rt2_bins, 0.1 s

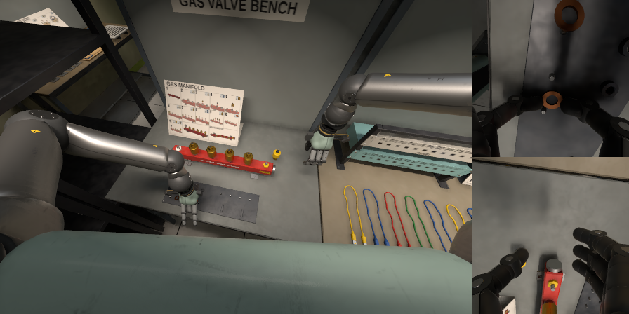R 517 -293 178, -1 1 -100, -100 -2 1, 56, tips 0 -37 145, 23 36 147, 0 36 147, -23 36 147. L 348 202 8, 0 -1 -100, 100 -3 0, 18, tips 0 20 129, 23 -102 130, 0 -15 130, -23 -98 133. Base. Head 2 57. Camera 125 2 748, 54 2 -84, 4 -100 0

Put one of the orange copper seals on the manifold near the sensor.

0 128 128 128 128 128 128 142 128 128 128 128 128 128 128 128 128 128 128 128 123 127 135 128 128 126 248 128 127 128 128 129 128 128 128 128 128 129 129 128 128 128 128 128
